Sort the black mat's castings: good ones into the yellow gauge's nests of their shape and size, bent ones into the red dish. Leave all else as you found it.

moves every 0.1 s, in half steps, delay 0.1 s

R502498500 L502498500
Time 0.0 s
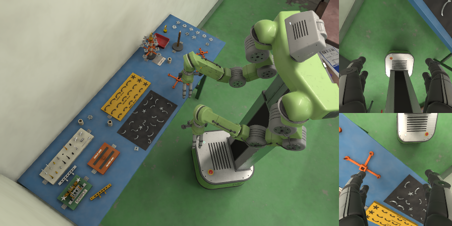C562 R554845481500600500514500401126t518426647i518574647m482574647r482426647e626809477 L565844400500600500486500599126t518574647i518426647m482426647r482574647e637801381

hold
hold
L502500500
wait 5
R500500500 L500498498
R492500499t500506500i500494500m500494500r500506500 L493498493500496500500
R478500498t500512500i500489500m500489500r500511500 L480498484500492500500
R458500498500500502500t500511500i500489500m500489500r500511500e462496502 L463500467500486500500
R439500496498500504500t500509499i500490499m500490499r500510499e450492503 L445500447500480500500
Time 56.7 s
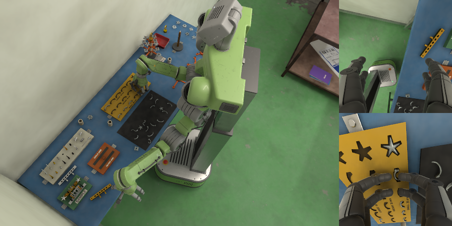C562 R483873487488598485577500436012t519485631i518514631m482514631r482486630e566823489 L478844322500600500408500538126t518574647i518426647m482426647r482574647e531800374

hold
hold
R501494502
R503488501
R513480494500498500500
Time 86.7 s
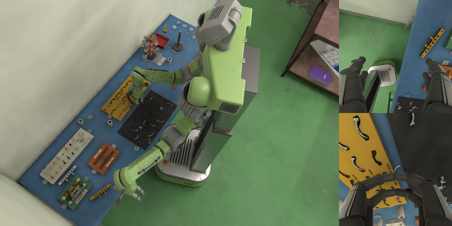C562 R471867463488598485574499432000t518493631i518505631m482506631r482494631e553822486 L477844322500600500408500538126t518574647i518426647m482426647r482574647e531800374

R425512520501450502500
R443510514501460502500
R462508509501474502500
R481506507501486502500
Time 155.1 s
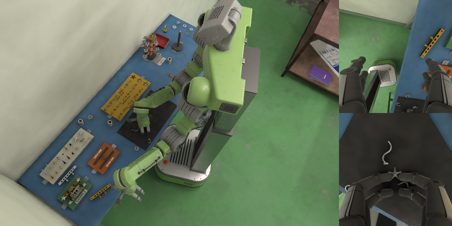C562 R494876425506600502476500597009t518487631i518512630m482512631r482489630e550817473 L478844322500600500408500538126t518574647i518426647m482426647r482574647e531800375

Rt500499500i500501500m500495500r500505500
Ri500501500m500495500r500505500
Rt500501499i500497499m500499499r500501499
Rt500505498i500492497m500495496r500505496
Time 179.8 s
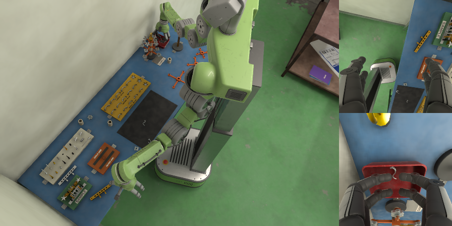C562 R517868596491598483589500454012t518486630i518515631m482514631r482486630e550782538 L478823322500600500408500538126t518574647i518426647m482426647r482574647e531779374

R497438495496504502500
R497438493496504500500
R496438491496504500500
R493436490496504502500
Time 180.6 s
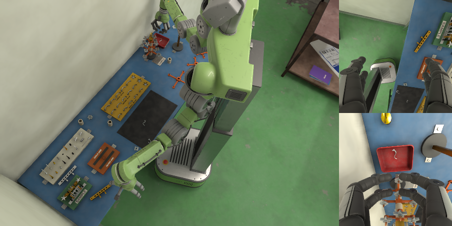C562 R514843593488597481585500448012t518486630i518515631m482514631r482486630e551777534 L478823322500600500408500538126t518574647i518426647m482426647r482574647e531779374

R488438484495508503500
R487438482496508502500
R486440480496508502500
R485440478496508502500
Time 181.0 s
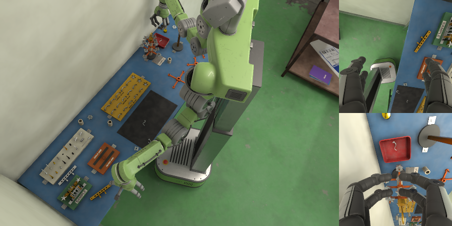C562 R511830590485597479582500443012t518486630i518515631m482514631r482486630e551773532 L478823322500600500408500538126t518574647i518426647m482426647r482574647e531779374

R483440475496510502500
R482442471496510502500t500499501m500501500r500499501
R479446466497510499500
R475448461499510498500t500499500r500499500
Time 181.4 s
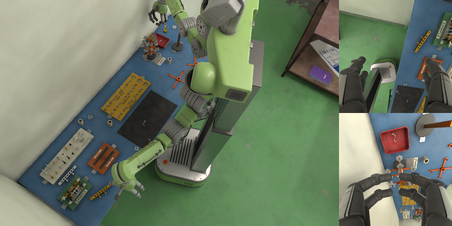C562 R507818585483596479578500437013t518485631i518515631m482515631r482486631e551769528 L478823322500600500408500538126t518574647i518426647m482426647r482574647e531779374

R470454452501512497500
R467460445503512496500
R465470437505512496500
R463480429506510495500
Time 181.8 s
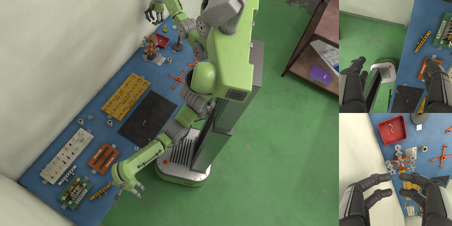C562 R501810576483597481573500432014t518485630i518515631m482515631r482485630e550768523 L477823322500600500408500538126t518574647i518426647m482426647r482574647e531779374

R464492424507510492500
R464500422508510489500
R465510419508510489500
R467516418508508489500
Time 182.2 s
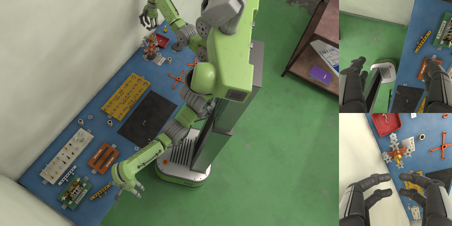C562 R493808559488599490567500426014t518485630i518515631m482515631r482485630e549772511 L477823322500600500408500538126t518574647i518426647m482426647r482574647e531779374

R467524414508506489500
R470528410508506489500
R471534403506506490500
R476538399506506490500
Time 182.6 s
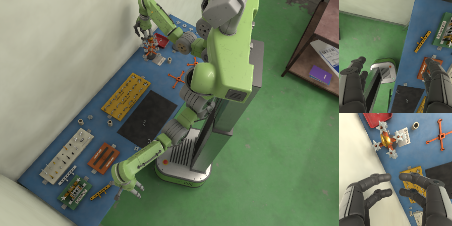C562 R486814541496600497563500422014t518485630i518515631m482515631r482485630e549777502 L477823322500600500408500538126t518574647i518426647m482426647r482574647e531779374

R478542395505506491500
R481544391505506493500
R487548391504504494500
R492548391501504497500
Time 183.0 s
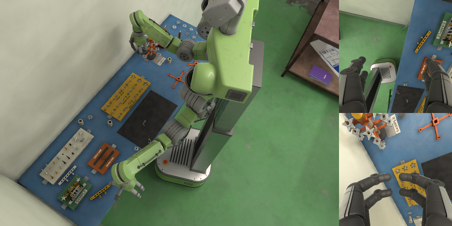C562 R481822519502600502560501420014t518485630i518515631m482515631r482485630e550783494 L477823322500600500408500538126t518574647i518426647m482426647r482574647e531779374

R496548391499504498500
R501550391
R504550394496502502500
R507550395495504504500
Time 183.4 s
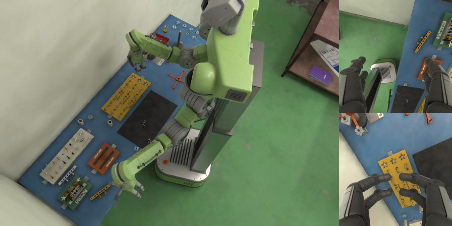C562 R480831500504600503558500419014t518485630i518515631m482515631r482485630e552789490 L477823322500600500408500538126t518574647i518426647m482426647r482574647e531779374

R510550397494504505500
R515552397495502507500
R515552397493502508500
R518552398491502509500
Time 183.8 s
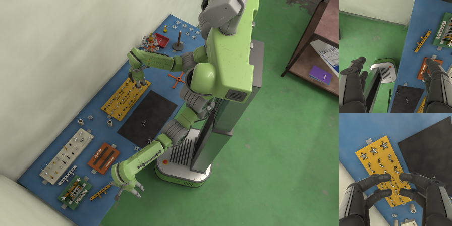C562 R482844475500600501556501417014t518485630i518515631m482515631r482485630e557798486 L477823322500600500408500538126t518574647i518426647m482426647r482574647e531779374

R518552398492502511500
R520552399492502511500
R518552400490502511500
R519552402490502511500
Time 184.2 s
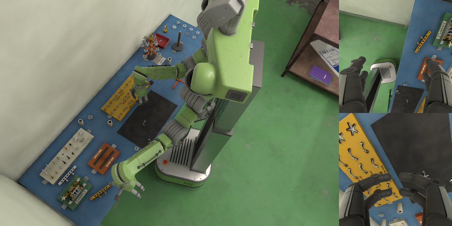C562 R486855454494600497555501416014t518485630i518515631m482515631r482485630e561802484 L477823322500600500408500538126t518574647i518426647m482426647r482574647e531779374

R519550406492502511500
R517546416491502509500
R515538430491502509500
R512530447
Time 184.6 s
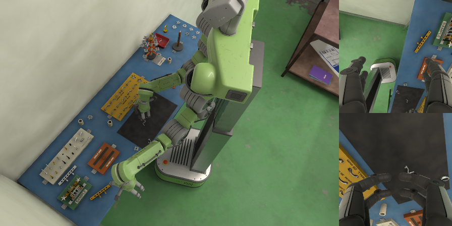C562 R489864437488599493554501416014t518485630i518515631m482515631r482485630e561804483 L477823322500600500408500538126t518574647i518426647m482426647r482574647e531779374

R507520468495500504500
R503510483
R502504495
R502500499498500501500
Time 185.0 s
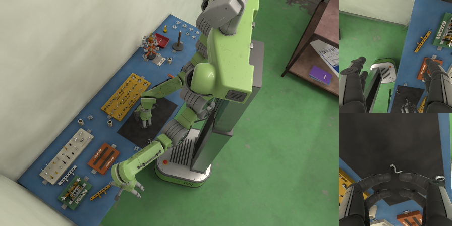C562 R490869429484598490553500415014t518485630i518515631m482515631r482485630e561805482 L477823322500600500408500538126t518574647i518426647m482426647r482574647e531779374

hold
hold
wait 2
R502500504
hold
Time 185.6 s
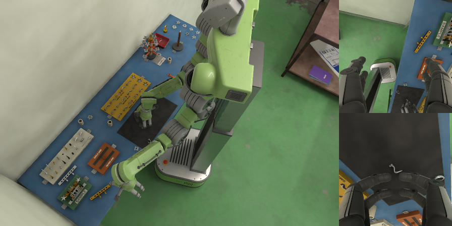C562 R490869429484598490553500415014t518485630i518515631m482515631r482485630e561805482 L477823322500600500408500538126t518574647i518426647m482426647r482574647e531779374

hold
hold
R503508501
R503518501500498500500
R503524501
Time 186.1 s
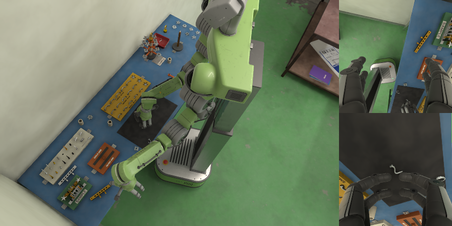C562 R490871429484598490553500415014t518485630i518515631m482515631r482485630e561805482 L477823322500600500408500538126t518574647i518426647m482426647r482574647e531779374

R501524502
R503518501
R501510502
R503504501
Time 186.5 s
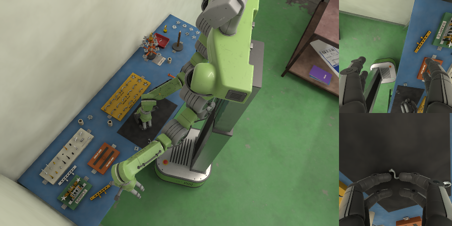C562 R490875429485598490554500416014t518485630i518515631m482515631r482485630e561805482 L477823322500600500408500538126t518574647i518426647m482426647r482574647e531779374

hold
R503500501
Rt500503500i500497500m500497500r500503500
Rt500505500i500495500m500495500r500505500
Rt500505500i500495500m500495500
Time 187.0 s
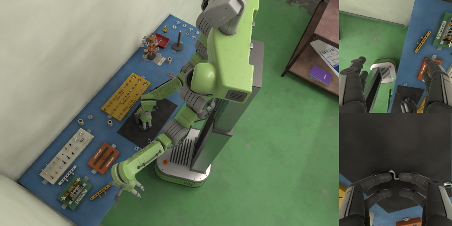C562 R490875429484598490554500416009t518488630i518512631m482513631r482487630e561805482 L477823322500600500408500538126t518574647i518426647m482426647r482574647e531779374

Rt500504500i500495500m500495500r500505500
Rt500503500i500495500m500495500r500505500
Rt500503500i500495500m500495500r500505500
Rt500504500m500496500r500504500
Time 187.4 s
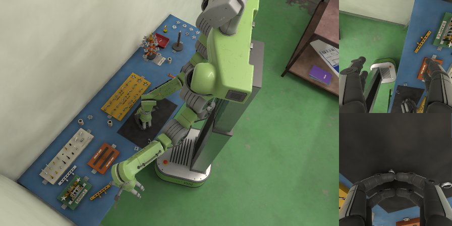C562 R490875429484598490554500416000t518492631i518507631m482507631r482493631e561805482 L477823322500600500408500538126t518574647i518426647m482426647r482574647e531779374

Rt500502500i500499499m500499499r500501500
R502498504t500501498i500495497m500495497r500504497
R502492504t500502497i500494496m500494496r500505496
R500480509t500503497i500492496m500493496r500507496
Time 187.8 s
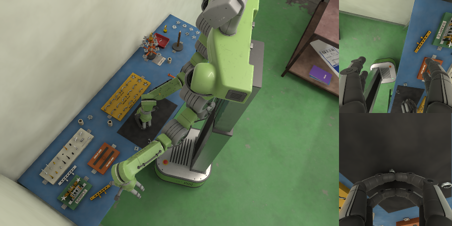C562 R490874429485598490554500416000t518492630i518506631m482506631r482494630e561805482 L477823322500600500408500538126t518574647i518426647m482426647r482574647e531779374

R496464524502498499500t500505498m500492496
R494450543503498496500t500505497i500492495r500508496
R492442566504498494500t500506497i500491495m500491495
R487440584505498493500t500506496i500490494m500490494r500509495
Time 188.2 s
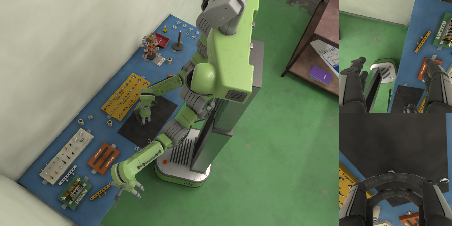C562 R489865437487599491555500416000t518492631i518505631m482505631r482494630e563804484 L477823322500600500408500538126t518574647i518426647m482426647r482574647e531779374

R484442596506496490500t500507495i500489493r500510494
R483444599506496490500t500508495m500489493r500511493
R484446601506498490500i500488492m500488493r500512493
R485448603509498491500
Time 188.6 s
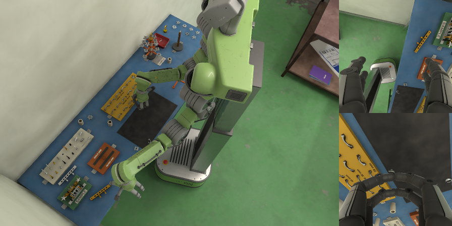C562 R485854457493600494557499418000t518492631i518505631m482505630r482494630e562802486 L477823322500600500408500538126t518574647i518426647m482426647r482574647e531779374

R486448604509496491500
R486448604507496492500
R487448606507496492500
R490450605507496492500
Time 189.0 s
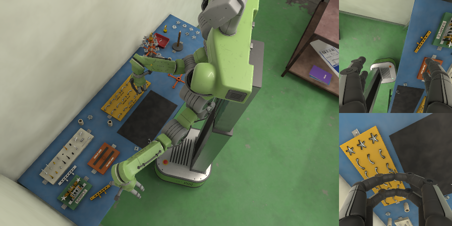C562 R482843478499600498559499419000t518492631i518505631m482505630r482494630e558798487 L477823322500600500408500538126t518574647i518426647m482426647r482574647e531779374

R491448606507496492500
R494448607506496495500
R498448606505496496500
R500448606504496498500
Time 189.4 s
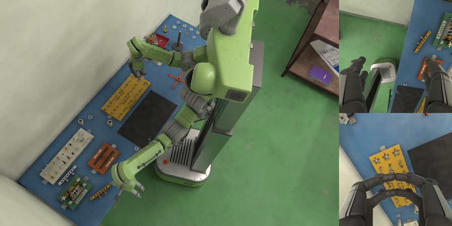C562 R481833499502600501561499421000t518492631i518505631m482505630r482494630e553791490 L477823322500600500408500538126t518574647i518426647m482426647r482574647e531779374

R503448607502494499500
R507450607501494502500
R510450608499494503500
R515450610497494504500
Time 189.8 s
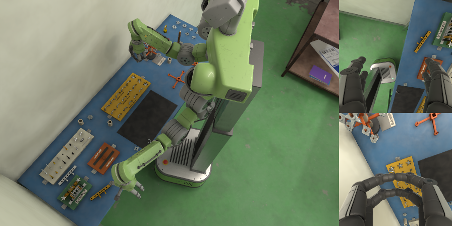C562 R482823521502600500564499423000t518492631i518505631m482505630r482494630e550784496 L477823322500600500408500538126t518574647i518426647m482426647r482574647e531779374

R521452608498494505500
R525456603496494506500
R528460600495492507500
R531464596494492510500
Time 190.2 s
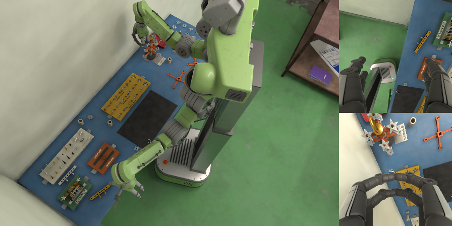C562 R486814542497600496568499426000t518492631i518505631m482505630r482494630e548777504 L477823322500600500408500538126t518574647i518426647m482426647r482574647e531779374

R534472590494492510500i500489493m500489493r500510494
R535478585495492507500t500507496i500490494m500491494r500509495
R535484581495490507500t500504497i500494496m500494497r500506497
R536490578493490508500
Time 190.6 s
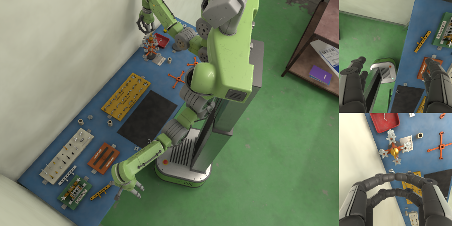C562 R492809560492599491572499431000t518493631i518506631m482505631r482494630e547771513 L478823322500600500408500538126t518574647i518426647m482426647r482574647e531779374

R538502575493490508500
R539512572495490507500
R538524564495490504500i500493496m500493496
R535530559497490504500t500505497r500507496e507486532 Le500502500
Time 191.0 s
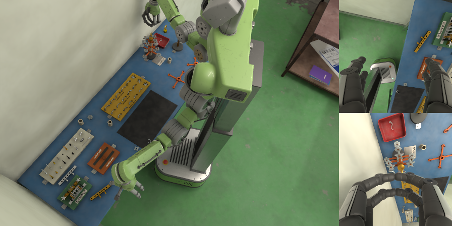C562 R500811575488598484577499437000t518492631i518506631m482506631r482494630e548770522 L477823322500600500408500538126t518574647i518426647m482426647r482574647e531779374

R532540549497490504500t500506496i500491494m500491494r500508495
R528546540499492503500i500490494m500490494r500510495
R525552533501492502500t500507495i500489493m500489493r500511494
R520552528501492502500t500508494i500488492m500488492r500512493
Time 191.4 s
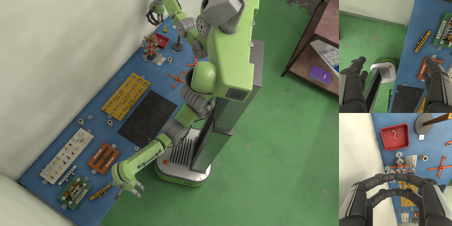C562 R505820584488598482581499442000t518492631i518505631m482505631r482495630e549770528 L477823322500600500408500538126t518574647i518426647m482426647r482574647e531779374

R518554524501492502500i500487491r500512492
R517556521502494499500
R515556517502494499500m500487492
R513558514502494499500
